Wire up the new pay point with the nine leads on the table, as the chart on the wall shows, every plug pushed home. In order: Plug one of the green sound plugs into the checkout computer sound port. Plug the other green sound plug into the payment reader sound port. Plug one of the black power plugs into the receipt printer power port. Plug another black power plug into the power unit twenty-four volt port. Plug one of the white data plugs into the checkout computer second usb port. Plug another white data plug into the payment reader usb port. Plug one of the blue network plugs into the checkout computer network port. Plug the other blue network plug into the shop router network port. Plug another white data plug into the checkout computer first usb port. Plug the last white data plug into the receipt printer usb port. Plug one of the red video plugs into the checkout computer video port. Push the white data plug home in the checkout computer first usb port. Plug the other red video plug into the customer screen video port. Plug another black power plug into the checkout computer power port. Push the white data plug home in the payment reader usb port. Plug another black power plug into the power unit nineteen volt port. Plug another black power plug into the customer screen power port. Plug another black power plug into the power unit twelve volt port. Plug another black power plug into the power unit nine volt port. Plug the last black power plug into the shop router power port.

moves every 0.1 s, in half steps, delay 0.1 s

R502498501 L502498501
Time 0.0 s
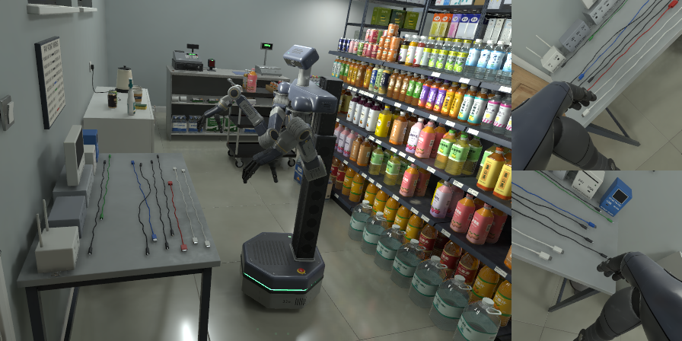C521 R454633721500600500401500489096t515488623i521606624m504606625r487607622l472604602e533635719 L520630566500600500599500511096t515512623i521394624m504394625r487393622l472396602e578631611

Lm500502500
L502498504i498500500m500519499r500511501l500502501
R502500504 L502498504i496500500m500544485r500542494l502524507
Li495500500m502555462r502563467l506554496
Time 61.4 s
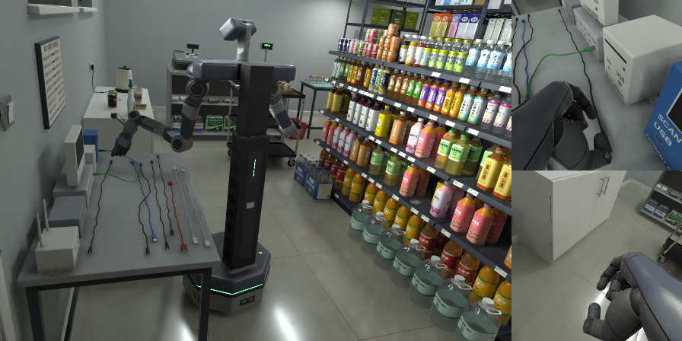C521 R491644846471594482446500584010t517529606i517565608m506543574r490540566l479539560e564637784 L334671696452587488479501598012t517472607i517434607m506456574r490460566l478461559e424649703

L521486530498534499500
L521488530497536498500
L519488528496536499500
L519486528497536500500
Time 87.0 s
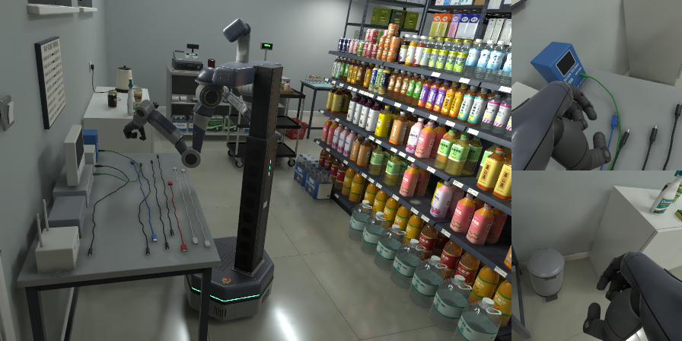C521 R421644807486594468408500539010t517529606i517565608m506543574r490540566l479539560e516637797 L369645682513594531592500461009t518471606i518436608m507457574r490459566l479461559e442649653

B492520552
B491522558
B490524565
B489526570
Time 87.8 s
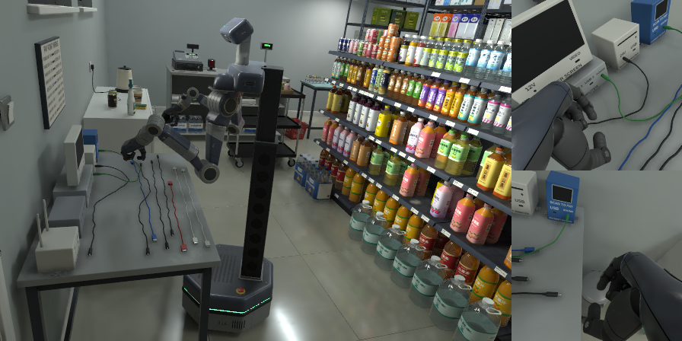C521 R388644744500594466400500499010t517529606i517565608m506543574r490540566l479539560e480637773 L390645609499594534600500502009t518471606i518436608m507457574r490459566l479461559e469649612

B487530580
B488530579
B488529577
B488528574
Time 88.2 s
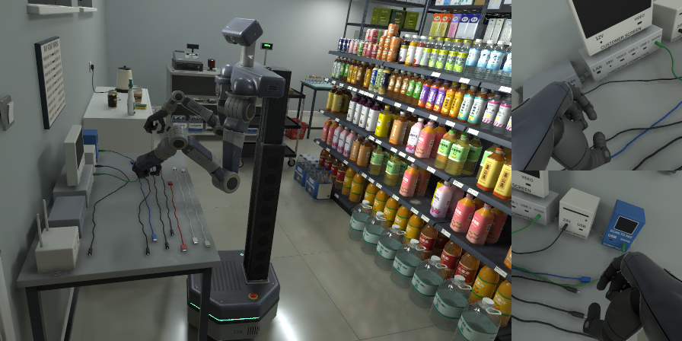C521 R382644703509594467403500475010t517529606i517565608m506543574r490540566l479539560e464637753 L417645572491594533597500526009t518471606i518436608m507457574r490459566l479461559e492649594

B489526569
B490524564
B491522558
B493519551
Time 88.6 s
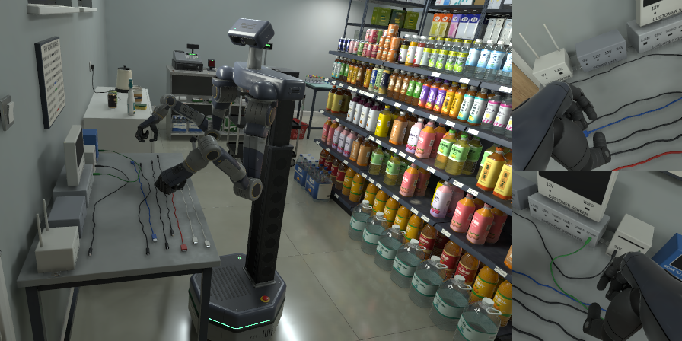C521 R384644668515594469410500456010t517529606i517565608m506543574r490540566l479539560e455637734 L445645547485594530590500544009t518471606i518436608m507457574r490459566l479461559e514649584

B494516543
B495513535
B496510526
B498506517
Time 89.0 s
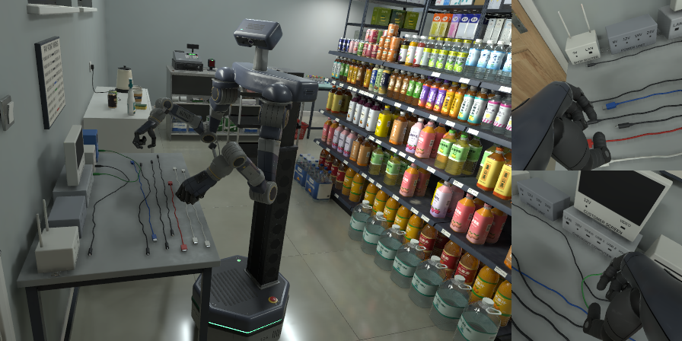C521 R388644650518594471416500446010t517529606i517565608m506543574r490540566l479539560e451637723 L462645536482594529584500554009t518471606i518436608m507457574r490459566l479461559e527649580

B499503508
B501502505
B503503510
B506506520
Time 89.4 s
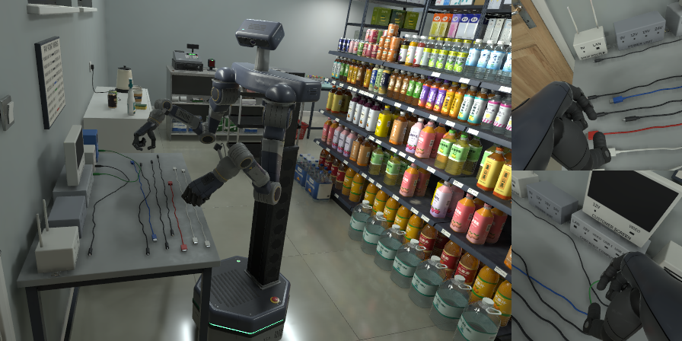C521 R389644645519594471417500444010t517529606i517565608m506543574r490540566l479539560e449637720 L465645534481594528583500556009t518471606i518436608m507457574r490459566l479461559e529649579

B508510529
B510513538
B513515546
B515517554
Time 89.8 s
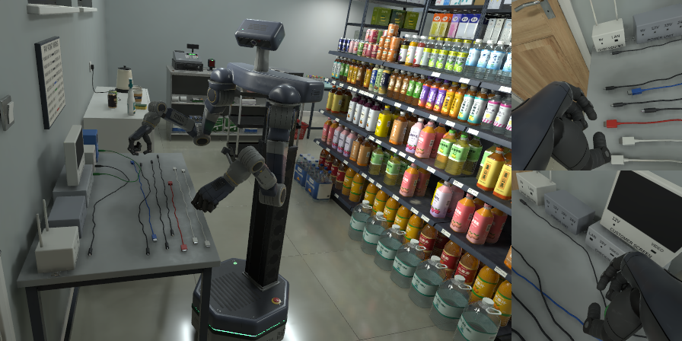C521 R390644624522594474424500435010t517529606i517565608m506543574r490540566l479539560e441637705 L478645521478594525576500565009t518471606i518436608m507457574r490459566l479461559e537649574

B516520561
B517522566
B518523571
B519525575
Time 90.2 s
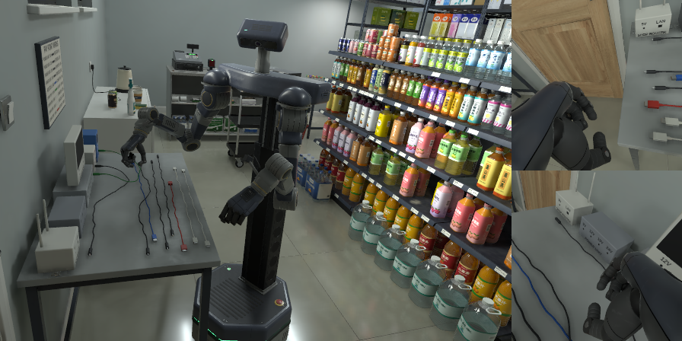C521 R397644587527594479438500421010t517529606i517565608m506543574r490540566l479539560e432637676 L504645504473594521561500579009t518471606i518436608m507457574r490459566l479461559e551649567

B520526578
B521526580
B521526580
B521527580
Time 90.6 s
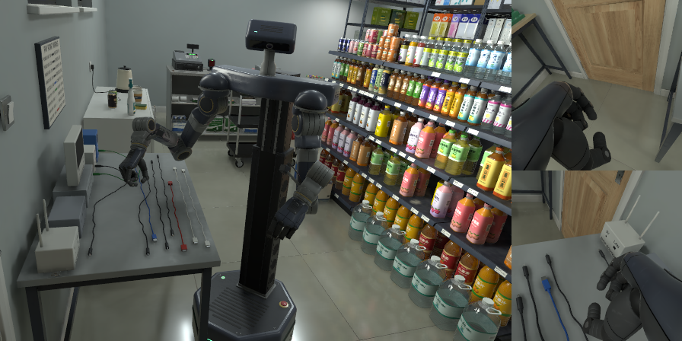C521 R415644545531594486459500409010t517529606i517565608m506543574r490540566l479539560e428637640 L539645490469594514540500591009t518471606i518436608m507457574r490459566l479461559e570649563

B520526579
B519525576
B519524572
B518522567
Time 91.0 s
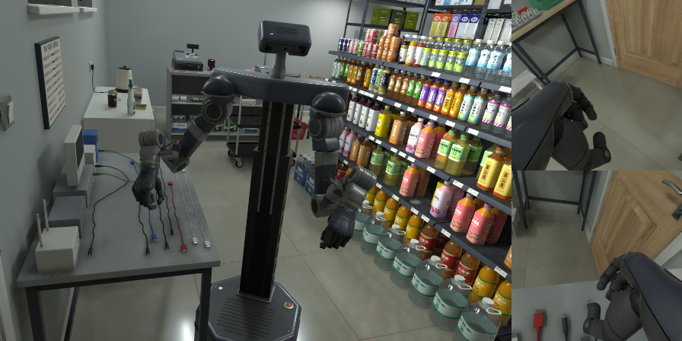C521 R443644510534594494481500402010t517529606i517565608m506543574r490540566l479539560e432637606 L576645486467594506518500598009t518471606i518436608m507457574r490459566l479461559e589649563

B516520562
B515518556
B513516549
B511513541
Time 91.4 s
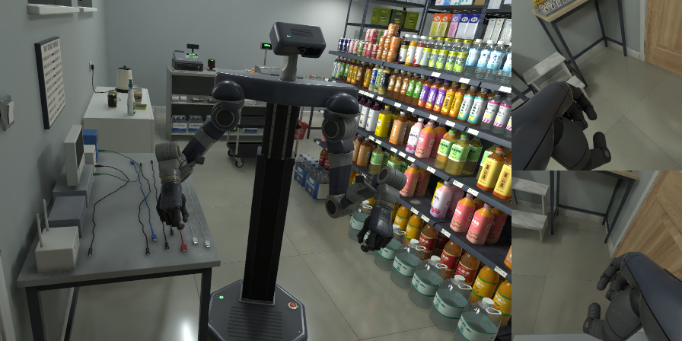C521 R468644488534594499499500400010t517529606i517565608m506543574r490540566l479539560e441637581 L603645487466594500501500600009t518471606i518436608m507457574r490459566l479461559e602649566

B509510532
B506507523
B504505514
hold
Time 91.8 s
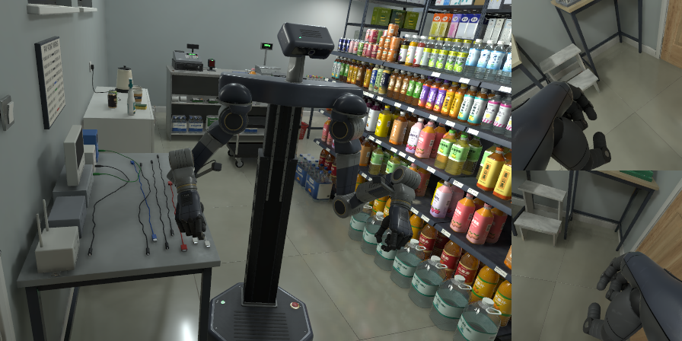C521 R480644480534594502506500400010t517529606i517565608m506543574r490540566l479539560e446637571 L615645490466594498493500600009t518471606i518436608m507457574r490459566l479461559e608649569

hold
hold
hold
hold
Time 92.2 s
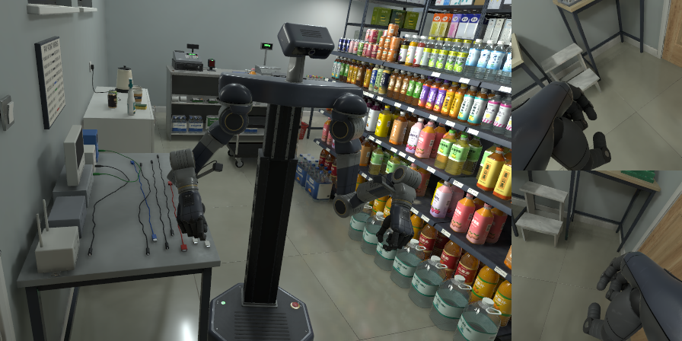C521 R479644481534594502506500400010t517529606i517565608m506543574r490540566l479539560e446637571 L615645490466594498493500600009t518471606i518436608m507457574r490459566l479461559e608649568

hold
R484504508498516499500t500499500i500501500
R465510514497530500500
R461510516497536500500
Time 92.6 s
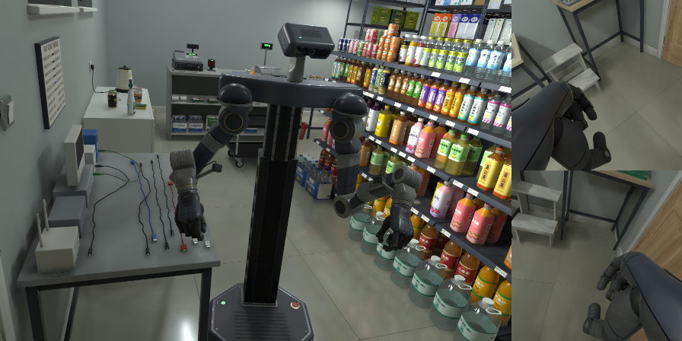C521 R476645481534594497495499400011t517529606i518566608m506543574r490540566l479539560e450640574 L615645490466594498493500600009t518471606i518436608m507457574r490459566l479461559e608649568

R462510515497536500500e565532527
R462512515496536499500e583536518
R462512515497536500500e593536508
R462510515497536500500e598530497
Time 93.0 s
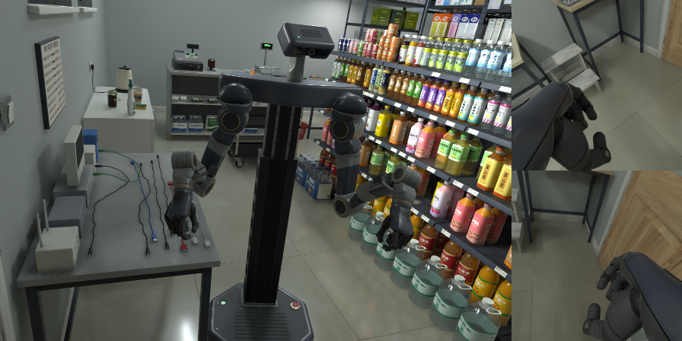C521 R467648484533593485468496405011t517529606i518566608m506543574r490540566l479539560e468647579 L615645490466594498493500600009t518471606i518436608m507457574r490459566l479461559e608649568

R461510516497534500500e599522490
R461512516497532500500e594514486
R462512515498532499500e582506485
R462512515498534499500
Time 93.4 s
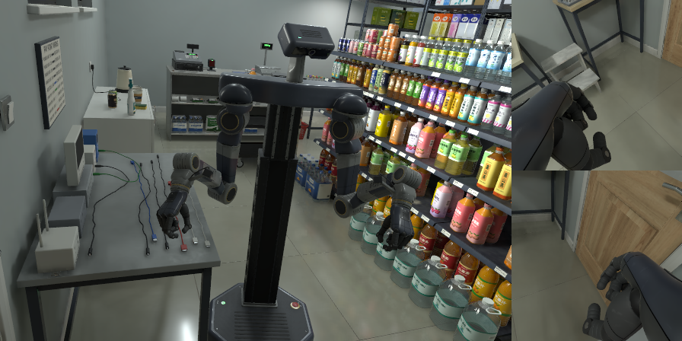C521 R459650487528593475445495417011t517529606i518566608m506543574r490540566l479539560e489651576 L615645490466594498493500600009t518471606i518436608m507457574r490459566l479461559e608649568

R462512515497534500500
R461510516497534500500
R461510516497536500500e534496500
R461510514497536500500e523496506
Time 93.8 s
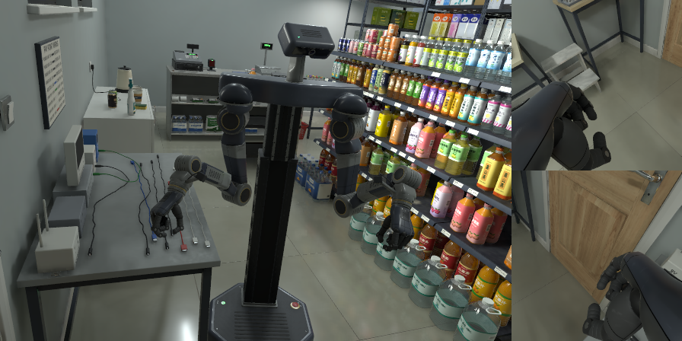C521 R450653489521592467425493435011t517529606i518566608m506543574r490540566l479539560e500650575 L615645490466594498493500600009t518471606i518436608m507457574r490459566l479461559e608649568

R463510513497536500500e517498507
R462510515497538500500e511498508
R463510513496538499500e507498507
R463510513496538499500
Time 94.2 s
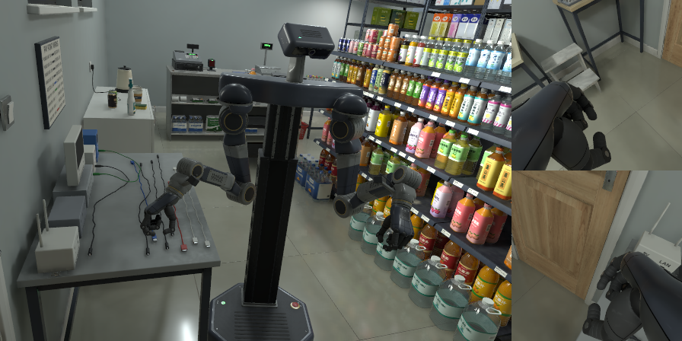C521 R441655492511591460409492458011t517529606i518566608m506543574r490540566l479539560e503649576 L615645490466594498493500600009t518471606i518436608m507457574r490459566l479461559e608649568

R462512515497538500500
R462510515497538500500
R463510513497538500500
R462510512496538499500
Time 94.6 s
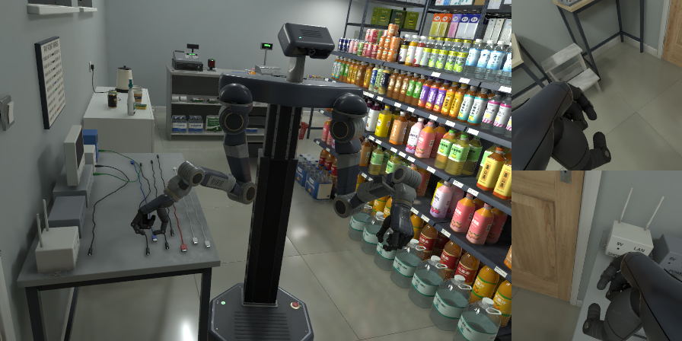C521 R433658494499590457401492486011t517529606i518566608m506543574r490540566l479539560e503649576 L615645490466594498493500600009t518471606i518436608m507457574r490459566l479461559e608649568

R461510514496538499500
R462512515498538499500
R463510513498538499500
R463510510496538499500
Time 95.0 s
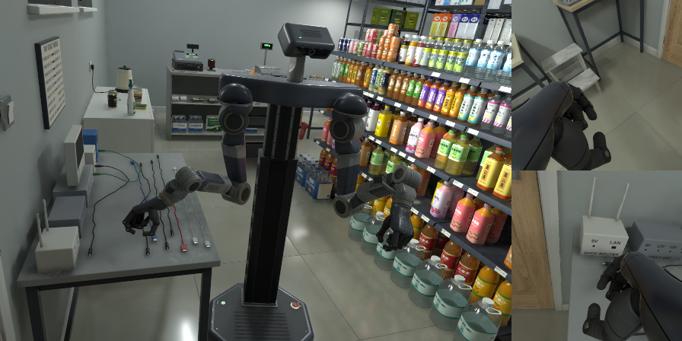C521 R424660497487589457401493515011t517529606i518566608m506543574r490540566l479539560e495650576 L615645490466594498493500600009t518471606i518436608m507457574r490459566l479461559e608649568

R462510512496538499500
R463512513498536499500
R463512513498536499500
R462510512496534499500
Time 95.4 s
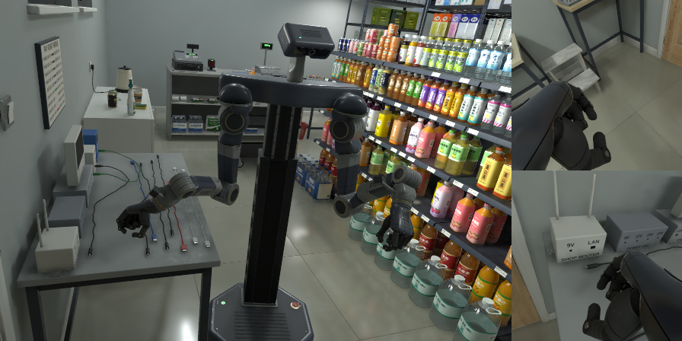C521 R415663499475588460409494542011t517529606i518566608m506543574r490540566l479539560e484650574 L615645490466594498493500600009t518471606i518436608m507457574r490459566l479461559e608649568

R462510512496534499500
R463510510498534499500e440490484
R463510510498532499500e441488482
R462512512498532499500e450488481
